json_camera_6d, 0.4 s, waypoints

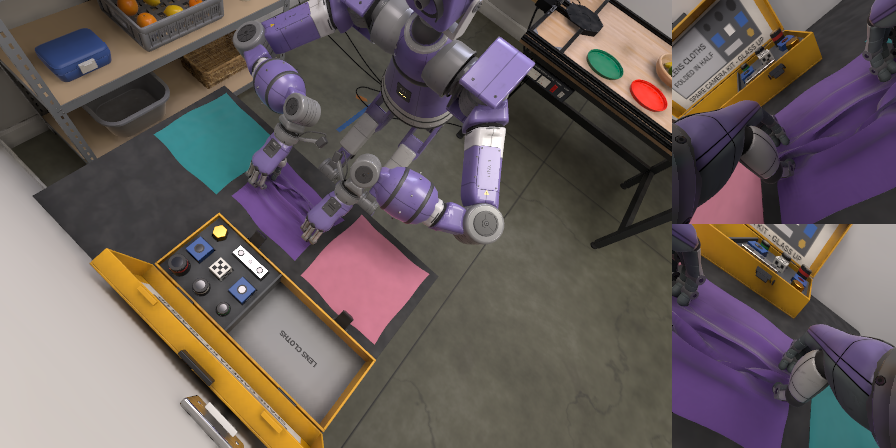R -185 -121 965, -22 42 88, -68 59 -45, 24, tips 16 32 122, 21 69 124, 4 73 124, -13 70 122. L -55 7 938, -22 41 89, 68 -59 44, 27, tips 16 -31 122, 21 -70 124, 4 -77 124, -12 -76 122. Base. Camera 1663, 21 -40 -89
{"right": {"position": [-0.185, -0.121, 0.965], "rotation": [0.702, 0.696, -0.151, -0.676, 0.586, -0.447], "gripper": 0.024, "thumb": [0.016, 0.032, 0.122], "index": [0.021, 0.069, 0.124], "middle": [0.004, 0.073, 0.124], "ring": [-0.013, 0.070, 0.122]}, "left": {"position": [-0.055, 0.007, 0.938], "rotation": [-0.699, -0.699, 0.149, 0.680, -0.586, 0.441], "gripper": 0.027, "thumb": [0.016, -0.031, 0.122], "index": [0.021, -0.070, 0.124], "middle": [0.004, -0.077, 0.124], "ring": [-0.012, -0.076, 0.122]}, "base": [0.000, 0.000, 0.000]}

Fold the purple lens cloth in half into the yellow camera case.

{"right": {"position": [-0.185, -0.120, 0.970], "rotation": [0.701, 0.697, -0.150, -0.679, 0.588, -0.440], "gripper": 0.030, "thumb": [0.015, 0.026, 0.124], "index": [0.021, 0.070, 0.125], "middle": [0.004, 0.071, 0.125], "ring": [-0.013, 0.066, 0.122]}, "left": {"position": [-0.055, 0.009, 0.943], "rotation": [-0.700, -0.698, 0.150, 0.680, -0.588, 0.438], "gripper": 0.030, "thumb": [0.016, -0.026, 0.124], "index": [0.021, -0.070, 0.125], "middle": [0.004, -0.071, 0.125], "ring": [-0.012, -0.067, 0.122]}, "base": [0.000, 0.000, 0.000]}
